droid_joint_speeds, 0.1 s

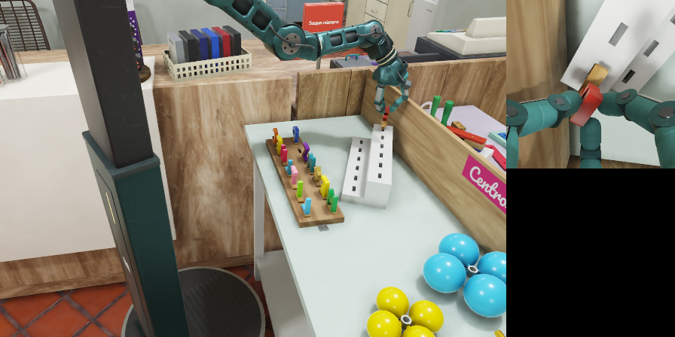R joints 14 43 52 -26 -58 -132, 657 -179 162, 12 1 -99, -60 80 -7, 15, tips 0 -17 152, 13 8 151, -13 8 151. Torso joints 833. Base. Camera -312 -825 677, 48 67 -56, 81 -58 -1

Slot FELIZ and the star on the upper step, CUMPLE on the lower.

[-0.04, -0.08, 0.06, -0.15, 0.07, 0.15, 1.00, 0.000, 0.000, 0.000, 0.000, 0.000, 0.000, 0.000, 0.000, 0.000, 0.000, 0.000, 0.000, 0.00]
